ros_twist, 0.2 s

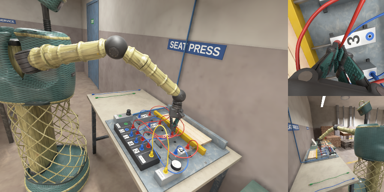R 966 -250 102, 0 -11 -99, -100 -2 0, 3. Base. Camera 688 -1067 649, 6 92 -38, 99 -1 12

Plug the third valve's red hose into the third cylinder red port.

twist: {linear: {x: 0.003, y: 0.000, z: 0.064}, angular: {x: 0.00, y: 0.00, z: 0.00}}
gripper: {position: 0.000}
cmd_vel: {linear: {x: 0.000, y: 0.000}, angular: {z: 0.00}}
